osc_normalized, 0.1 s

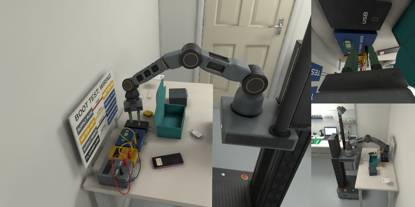R 626 101 928, -13 35 -93, -96 -29 3, 30. Base. Camera 306 1020 1682, 18 -81 -56, -98 -19 -4

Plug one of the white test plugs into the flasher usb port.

[0.016, -0.090, 0.013, -0.044, 0.030, -0.181, 0.37, 0.000, 0.000, 0.000]
